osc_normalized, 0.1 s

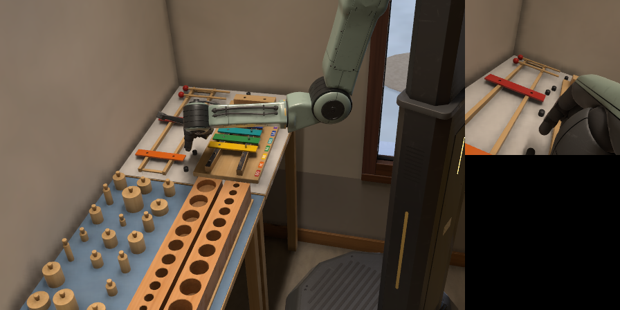R 551 170 812, 37 1 -93, 35 -93 13, 21, tips 19 28 148, 20 85 150, 8 52 89, -13 49 79. Base. Camera -510 1148 1814, 54 -59 -60, -77 -63 -8

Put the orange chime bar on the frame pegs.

[0.117, 0.083, -0.010, 0.020, 0.011, -0.001, 0.63, 0.000, 0.000, 0.000, 0.000, 0.000, 0.000, 0.000, 0.000, 0.000, 0.000, 0.000, 0.000, 0.000, 0.000, 0.000]
